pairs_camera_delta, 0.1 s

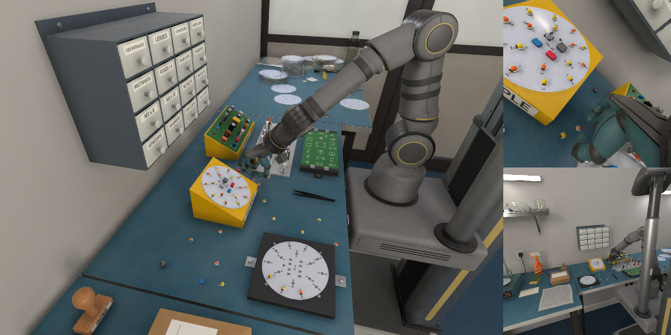R 8 23 791, -1 82 58, -91 -25 34, 12, tips 14 22 91, 14 57 91, 6 36 63. Base. Camera 488, 1 -82 -58

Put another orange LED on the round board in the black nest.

position x=-1 y=+1 z=+1 rotation rx=+0.0 ry=+0.0 rz=+0.1 grip=-1 thumb thumb_x=+0 thumb_y=-1 thumb_z=+0 index index_x=+0 index_y=+0 index_z=+0 middle middle_x=+0 middle_y=+0 middle_z=+0
